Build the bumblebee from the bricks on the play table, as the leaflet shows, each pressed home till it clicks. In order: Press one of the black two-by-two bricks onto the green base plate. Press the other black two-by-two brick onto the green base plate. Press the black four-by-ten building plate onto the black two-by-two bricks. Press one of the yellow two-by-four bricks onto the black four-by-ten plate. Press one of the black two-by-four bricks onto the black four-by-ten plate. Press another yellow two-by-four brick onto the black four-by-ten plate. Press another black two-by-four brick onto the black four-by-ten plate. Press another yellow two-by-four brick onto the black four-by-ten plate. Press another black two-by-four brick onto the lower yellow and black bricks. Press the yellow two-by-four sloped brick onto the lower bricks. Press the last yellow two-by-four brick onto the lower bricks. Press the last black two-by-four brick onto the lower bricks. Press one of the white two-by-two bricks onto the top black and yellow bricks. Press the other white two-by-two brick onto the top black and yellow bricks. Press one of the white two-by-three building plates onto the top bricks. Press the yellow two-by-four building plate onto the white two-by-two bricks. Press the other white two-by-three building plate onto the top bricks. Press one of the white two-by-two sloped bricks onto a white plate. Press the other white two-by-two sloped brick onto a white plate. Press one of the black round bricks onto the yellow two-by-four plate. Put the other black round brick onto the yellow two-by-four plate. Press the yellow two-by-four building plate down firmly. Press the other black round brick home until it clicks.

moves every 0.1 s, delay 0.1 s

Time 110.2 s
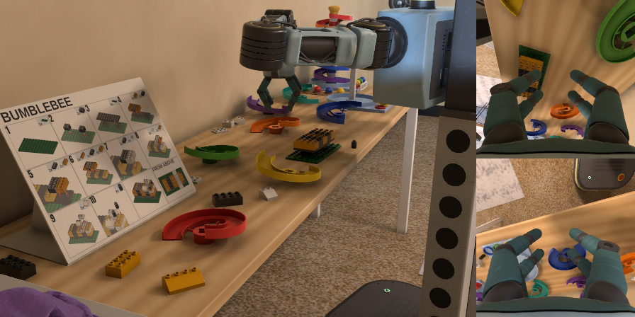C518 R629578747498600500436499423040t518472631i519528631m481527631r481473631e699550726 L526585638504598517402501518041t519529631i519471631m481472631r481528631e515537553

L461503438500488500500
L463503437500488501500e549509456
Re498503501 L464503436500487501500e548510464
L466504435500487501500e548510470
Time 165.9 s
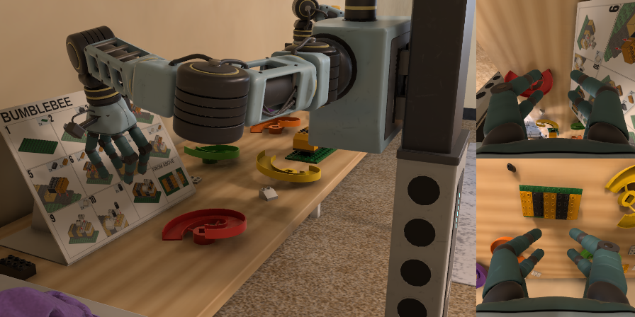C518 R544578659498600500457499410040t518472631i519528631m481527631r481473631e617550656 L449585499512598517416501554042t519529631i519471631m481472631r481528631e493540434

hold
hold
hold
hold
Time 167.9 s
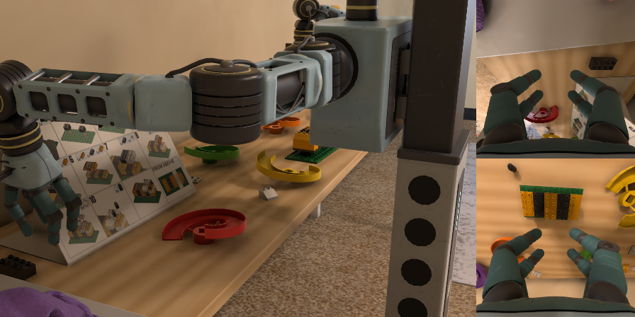C518 R544578659498600500457499410040t518472631i519528631m481527631r481473631e617550656 L427593456512598517416501554042t519529631i519471631m481472631r481528631e495541433

L460508556
L466511550
L475517538500500502500
L484521526
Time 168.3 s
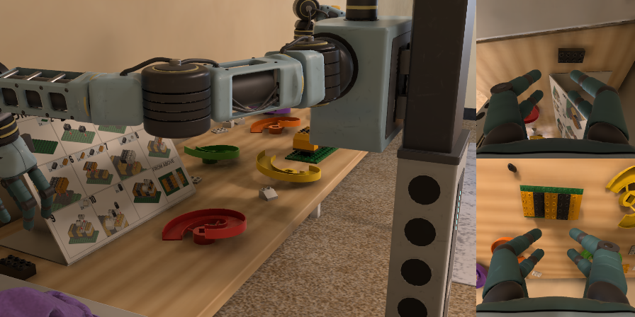C518 R544578659498600500457499410040t518472631i519528631m481527631r481473631e617550656 L411596475511598516416501554042t519529631i519471631m481472631r481528631e479542446

L492522514
L497518506
L499511502
hold
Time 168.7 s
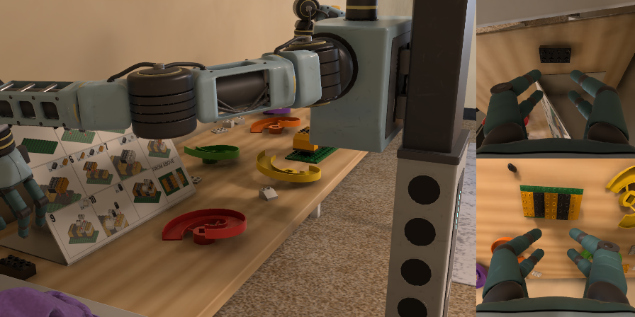C518 R544578659498600500457499410040t518472631i519528631m481527631r481473631e617550656 L407603481510598516416500554042t519529631i519471631m481472631r481528631e475545452

hold
hold
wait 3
L501506499e499498501
L502514497
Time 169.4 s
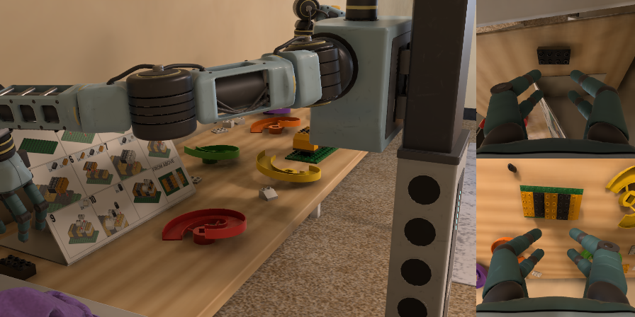C518 R544578659498600500457499410040t518472631i519528631m481527631r481473631e617550656 L407605482510598516416500554042t519529631i519471631m481472631r481528631e475545452

L502520497
L502522496500499500500
L501520498
L501516499
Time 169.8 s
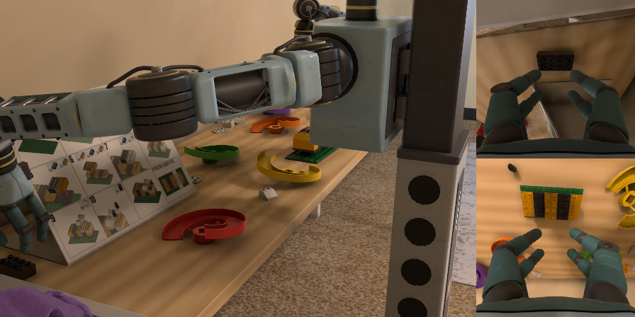C518 R544578659498600500457499410040t518472631i519528631m481527631r481473631e617550656 L407611481510598516415500553042t519529631i519471631m481472631r481528631e475546452

L501511500
L501507500
hold
hold
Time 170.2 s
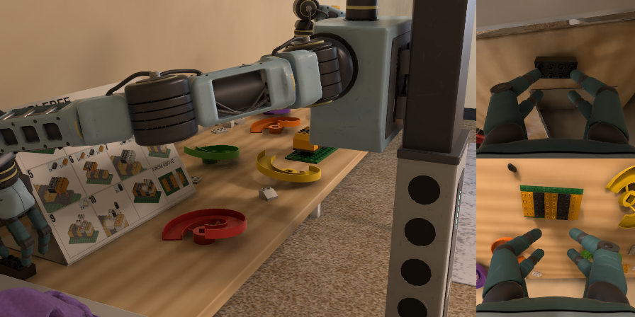C518 R544578659498600500457499410040t518472631i519528631m481527631r481473631e617550656 L407616481510598516415500553042t519529631i519471631m481472631r481528631e474548453

hold
Lt500495500i500505500m500505500r500495500
hold
Lt500494500i500501500m500505500r500495500
Lt500494500m500505500r500495500
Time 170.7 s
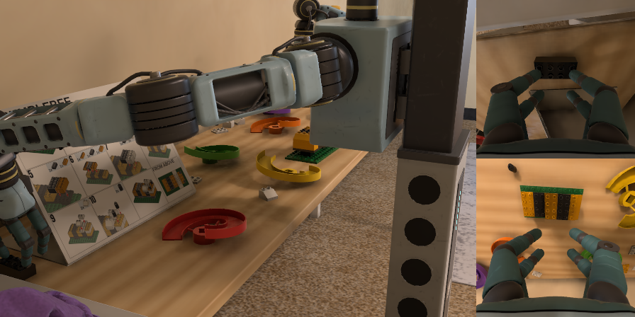C518 R545578659498600500457499410040t518472631i519528631m481527631r481473631e617550656 L407616481510598516415500553040t519527631i519471631m481474631r481526631e474548453

Lt500496499i500506499m500504499r500496499
Lt500494498i500511498m500508498r500492498
Lt500493497i500512497m500508497r500492497
Li500513497m500508498r500493498
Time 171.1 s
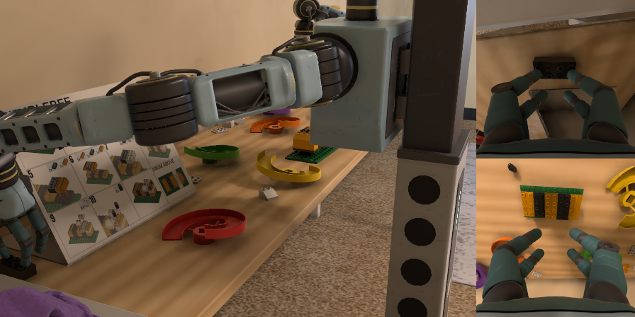C518 R545578659498600500457499410040t518472631i519528631m481527631r481473631e617550656 L407616481509598516415500553037t519525631i519472631m481480630r481520630e474548453

Lt500491498i500514497m500506498r500495498
Li500515496m500505498r500495498
Lt500489497i500516495m500504498r500495498
Lt500488497i500518495m500504498
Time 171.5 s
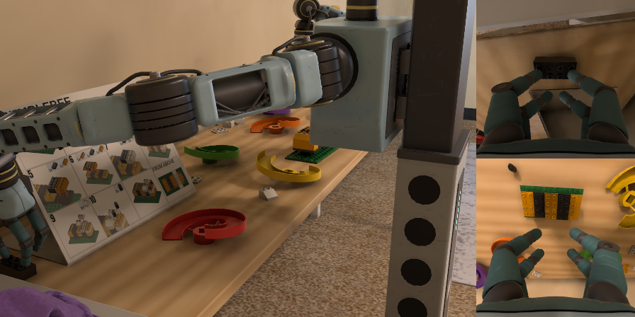C518 R545578659498600500457499410040t518472631i519528631m481527631r481473631e617550656 L407616481510598516415500553036t519525631i519473631m481488628r481512628e474548453

L501497499i500519495m500504499r500496499
L501489499t500487496i500520494m500504499r500496499
L501478499i500518494m500502499r500498499
L502467499t500493498i500512497m500495502r500505502
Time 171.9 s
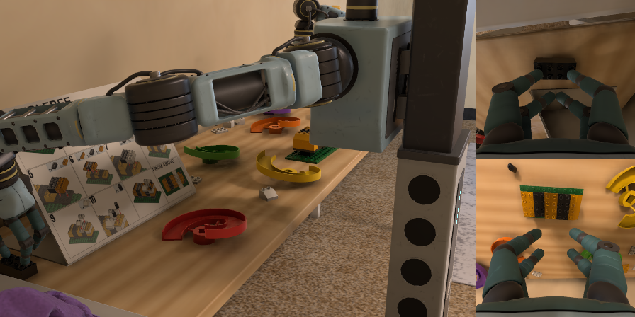C518 R544578659498600500457499410040t518472631i519528631m481527631r481473631e617550656 L407616481510598516415500553035t519524631i519474631m481492626r481508626e475547453

L509460493t500494499i500510498m500492503r500508503
L520458483i500511497m500494502r500506502
L535462472499499500500t500492498i500513497m500499500r500501500
L550471466499498500500t500490497i500515496m500504498r500496498
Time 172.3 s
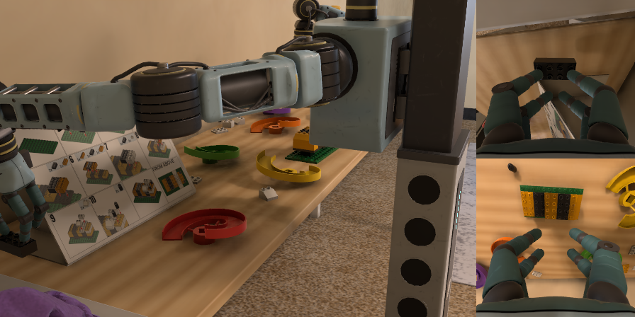C518 R544578659498600500457499410040t518472631i519528631m481527631r481473631e617550656 L410602478509598516415500553035t519524631i519473631m481487628r481513628e478544448

L562479468499498500500t500489497i500517495m500506498r500494498
L569482476499498500500t500488496i500520494m500507497r500493497
L573483486t500486495i500522493m500507497r500493497
L575483496499498499500t500486496e559499473
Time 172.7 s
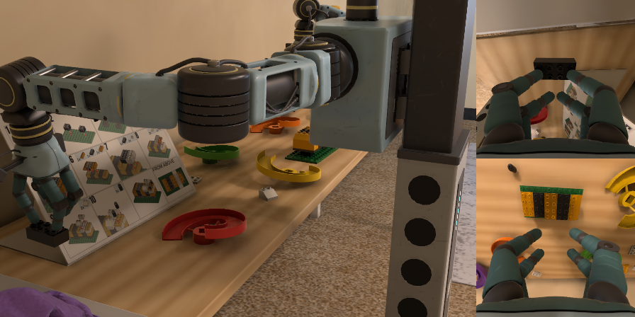C518 R544578659498600500457499410040t518472631i519528631m481527631r481473631e617550656 L426594469507599515414499551035t519524631i519473631m481491627r481509627e497541432

L572484505m500503499r500497499e554502480
L565485514
L555488519500499498500
L544491521
